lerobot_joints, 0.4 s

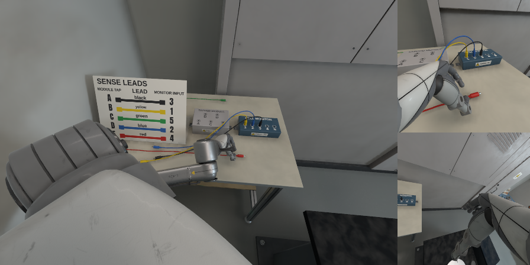R joints 94 62 -45 107 -100 103 -118, 544 -144 558, 0 0 -100, 100 0 0, 104, tips 9 -10 133, 25 112 135, 7 113 135, -11 113 131. L joints -7 31 -30 117 -12 -58 98, 526 255 38, 37 -43 -82, -75 -66 1, 13, tips 16 -30 122, 18 -72 123, 7 -47 80, -11 -44 71. Torso joints 863. Base. Head 46 51. Camera 108 55 706, 44 46 -77, 72 -70 0
{"right_j1.pos": 93.6, "right_j2.pos": 61.7, "right_j3.pos": -45.2, "right_j4.pos": 107.2, "right_j5.pos": -100.1, "right_j6.pos": 103.2, "right_j7.pos": -117.6, "right_grip.pos": 100, "right_thumb_x.pos": 8.8, "right_thumb_y.pos": -9.9, "right_thumb_z.pos": 133.1, "right_index_x.pos": 24.9, "right_index_y.pos": 112.2, "right_index_z.pos": 134.9, "right_middle_x.pos": 6.5, "right_middle_y.pos": 112.7, "right_middle_z.pos": 135.3, "right_ring_x.pos": -11.4, "right_ring_y.pos": 113.1, "right_ring_z.pos": 131.3, "left_j1.pos": -6.7, "left_j2.pos": 30.5, "left_j3.pos": -29.5, "left_j4.pos": 117.1, "left_j5.pos": -11.5, "left_j6.pos": -58.3, "left_j7.pos": 97.6, "left_grip.pos": 13, "left_thumb_x.pos": 16.3, "left_thumb_y.pos": -30.0, "left_thumb_z.pos": 121.8, "left_index_x.pos": 17.9, "left_index_y.pos": -71.9, "left_index_z.pos": 123.3, "left_middle_x.pos": 6.9, "left_middle_y.pos": -47.2, "left_middle_z.pos": 80.1, "left_ring_x.pos": -10.8, "left_ring_y.pos": -43.6, "left_ring_z.pos": 71.2, "t1.pos": 863.0, "forward.pos": 0.0, "left.pos": 0.0, "turn_left.pos": 0.0, "pan.pos": 45.8, "tilt.pos": 50.6}

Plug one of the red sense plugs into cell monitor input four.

{"right_j1.pos": 93.6, "right_j2.pos": 61.7, "right_j3.pos": -45.2, "right_j4.pos": 107.2, "right_j5.pos": -100.1, "right_j6.pos": 103.2, "right_j7.pos": -117.6, "right_grip.pos": 100, "right_thumb_x.pos": 8.8, "right_thumb_y.pos": -9.9, "right_thumb_z.pos": 133.1, "right_index_x.pos": 24.9, "right_index_y.pos": 112.2, "right_index_z.pos": 134.9, "right_middle_x.pos": 6.5, "right_middle_y.pos": 112.7, "right_middle_z.pos": 135.4, "right_ring_x.pos": -11.4, "right_ring_y.pos": 113.0, "right_ring_z.pos": 131.4, "left_j1.pos": -6.8, "left_j2.pos": 29.7, "left_j3.pos": -29.6, "left_j4.pos": 115.6, "left_j5.pos": -12.4, "left_j6.pos": -57.1, "left_j7.pos": 97.7, "left_grip.pos": 13, "left_thumb_x.pos": 16.2, "left_thumb_y.pos": -29.3, "left_thumb_z.pos": 121.9, "left_index_x.pos": 17.9, "left_index_y.pos": -71.6, "left_index_z.pos": 123.3, "left_middle_x.pos": 6.8, "left_middle_y.pos": -47.4, "left_middle_z.pos": 79.9, "left_ring_x.pos": -10.8, "left_ring_y.pos": -43.6, "left_ring_z.pos": 71.3, "t1.pos": 863.0, "forward.pos": 0.0, "left.pos": 0.0, "turn_left.pos": 0.0, "pan.pos": 45.7, "tilt.pos": 50.6}
